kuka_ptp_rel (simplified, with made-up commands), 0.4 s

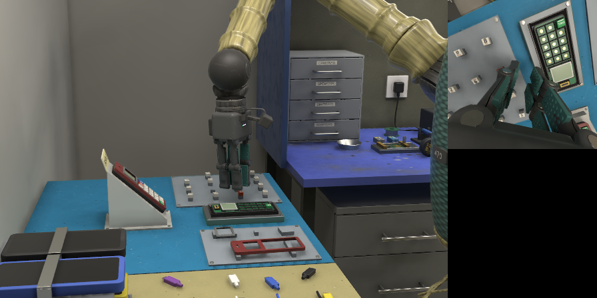R joints 133 35 43 123 -63 -57 -79, 592 -122 57, -4 4 -100, 59 81 1, 21. Torso joints 523. Camera 753 1124 440, -11 -96 -25, -99 11 0

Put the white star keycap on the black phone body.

PTP_REL {A1 -3.63, A2 4.01, A3 3.05, A4 -1.56, A5 -3.57, A6 -6.05, A7 -34.57}
